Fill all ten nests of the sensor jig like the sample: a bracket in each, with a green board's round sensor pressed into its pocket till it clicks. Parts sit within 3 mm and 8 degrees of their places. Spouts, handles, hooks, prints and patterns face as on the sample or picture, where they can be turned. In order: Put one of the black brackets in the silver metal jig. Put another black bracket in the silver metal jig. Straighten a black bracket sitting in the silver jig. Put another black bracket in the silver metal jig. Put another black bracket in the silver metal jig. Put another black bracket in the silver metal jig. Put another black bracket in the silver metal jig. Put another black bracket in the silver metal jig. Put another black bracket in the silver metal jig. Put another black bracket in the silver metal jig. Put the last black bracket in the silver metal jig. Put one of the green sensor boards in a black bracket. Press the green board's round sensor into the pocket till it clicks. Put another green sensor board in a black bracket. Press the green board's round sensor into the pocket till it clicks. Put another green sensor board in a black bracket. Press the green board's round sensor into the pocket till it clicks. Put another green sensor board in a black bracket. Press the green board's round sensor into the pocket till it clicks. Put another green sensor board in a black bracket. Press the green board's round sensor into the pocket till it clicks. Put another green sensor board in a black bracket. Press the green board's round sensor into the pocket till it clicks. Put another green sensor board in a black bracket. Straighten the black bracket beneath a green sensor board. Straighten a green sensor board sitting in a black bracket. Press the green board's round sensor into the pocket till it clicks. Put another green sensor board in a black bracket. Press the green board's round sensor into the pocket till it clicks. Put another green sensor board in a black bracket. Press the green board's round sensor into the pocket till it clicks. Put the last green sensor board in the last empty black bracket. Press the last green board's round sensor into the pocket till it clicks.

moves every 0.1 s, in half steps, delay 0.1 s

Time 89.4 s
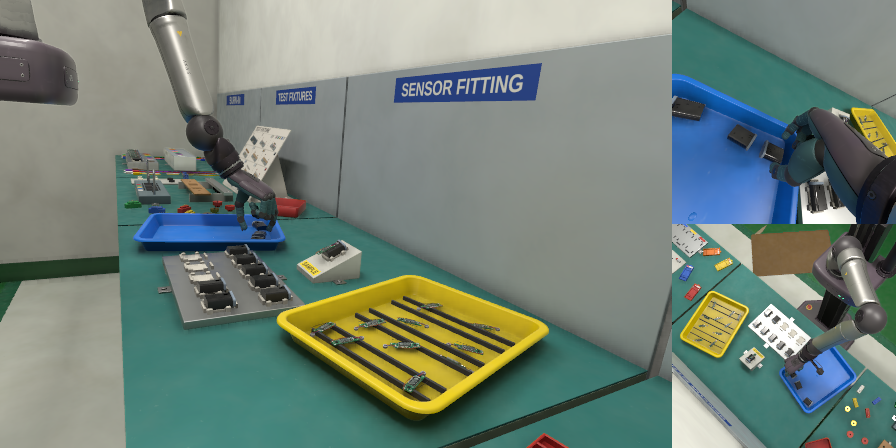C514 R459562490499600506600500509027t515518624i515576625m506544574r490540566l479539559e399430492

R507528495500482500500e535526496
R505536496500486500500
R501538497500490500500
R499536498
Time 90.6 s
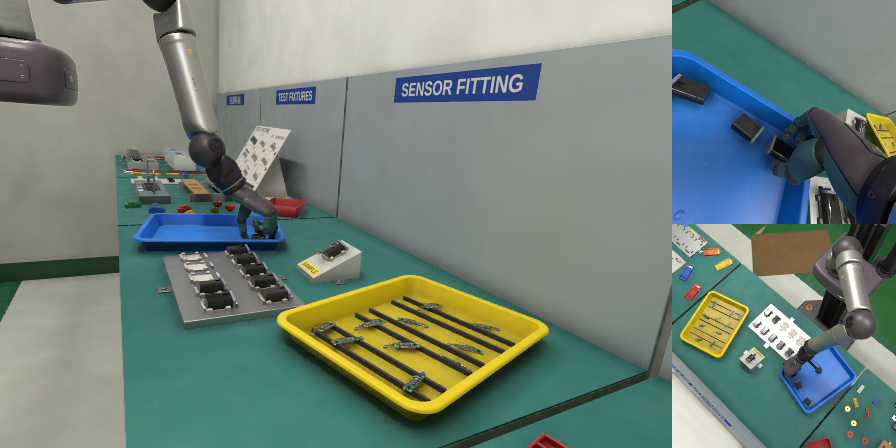C514 R460571489498600506598500520020t515523624i515571625m506544574r490540566l479539559e405438492

Rt500503500i500496500
Rt500504500i500496500
R499500498t500504500i500495500
Rt500502499i500497499
Rt501506498i501493498m500500498r500500498l500500498
Rt501511497i502489497m500500497r500500497
Ri501490498m500500497l501500497
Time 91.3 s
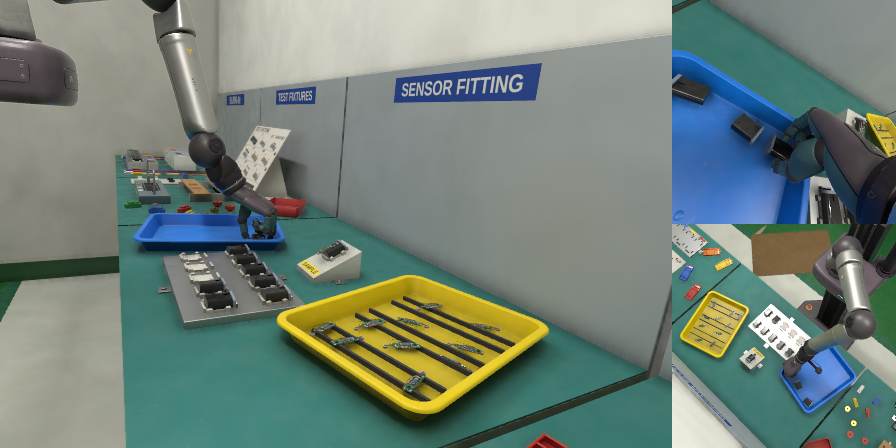C514 R460571489499600506598500520015t515525624i515567625m506544574r490540566l479539559e405438492

Rm500500497r500500497
Rt501511498m500500497r500500497l501501497
Rm500500497r500500497
Rm500500497r500500497l500500498
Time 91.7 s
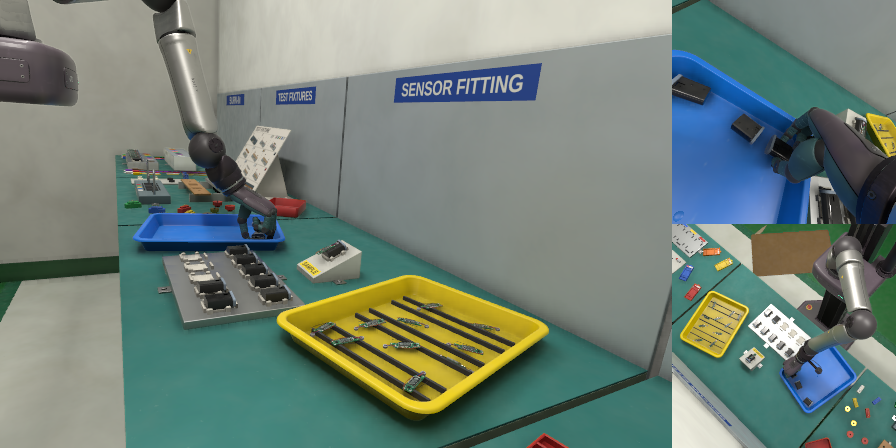C514 R460571489499600506598500520014t515526624i515566625m507544570r490540562l479539556e405438492

Rm500500497r500500497l500500498
hold
Ri502490497m500500497r500501498l500501498
hold
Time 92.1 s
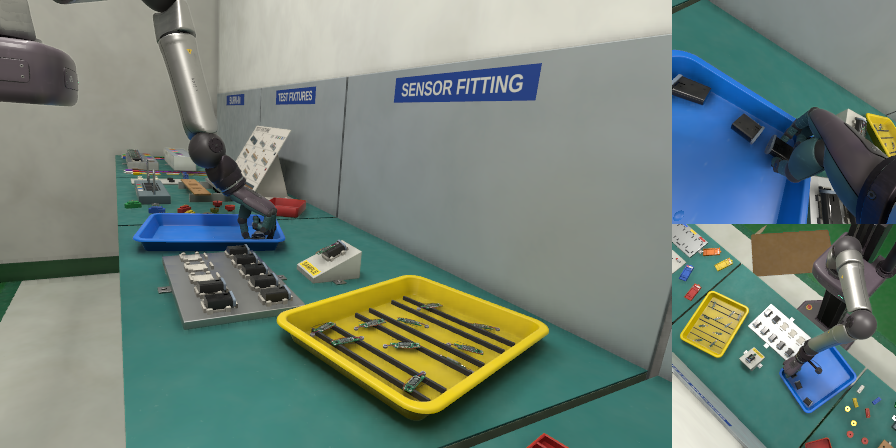C514 R460571489499600506598500520014t515526624i515567625m507544566r490540559l479540553e405438492

R499490498
R499470498m500501498r499501499l500501499
R499442485500506500500
R494412466500518500500
